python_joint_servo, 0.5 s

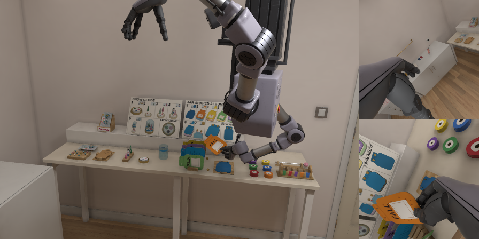R joints -46 18 105 -59 -46 -135, 254 -466 1018, 94 -30 -17, -33 -66 -68, 0, tips 15 43 122, 21 54 124, 5 53 123, -12 43 56, -28 40 51. L joints 25 136 69 -43 93 166, 293 484 1753, 0 0 -100, -100 0 0, 96, tips 15 12 123, 26 -105 124, 5 -106 125, -16 -106 122, -40 -102 103. Torso joints 754. Base. Camera -166 1358 1783, 35 -89 -29, -93 -37 2
right.servo_j([-0.799, 0.309, 1.834, -1.021, -0.800, -2.355])
right.gripper.move(0.000)
right.move_thumb(0.015, 0.043, 0.122)
right.move_index(0.021, 0.054, 0.124)
right.move_middle(0.005, 0.053, 0.123)
right.move_ring(-0.012, 0.043, 0.056)
right.move_little(-0.028, 0.040, 0.051)
left.servo_j([0.429, 2.370, 1.207, -0.750, 1.619, 2.891])
left.gripper.move(0.096)
left.move_thumb(0.015, 0.012, 0.123)
left.move_index(0.026, -0.105, 0.124)
left.move_middle(0.005, -0.106, 0.125)
left.move_ring(-0.016, -0.106, 0.122)
left.move_little(-0.040, -0.102, 0.103)
torso.move(0.754)
base.move(0.000, 0.000, 0.000)

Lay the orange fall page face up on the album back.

right.servo_j([-0.753, 0.239, 1.863, -0.850, -0.842, -2.215])
right.move_thumb(0.019, 0.070, 0.108)
right.move_index(0.020, 0.041, 0.118)
right.move_middle(0.005, 0.043, 0.117)
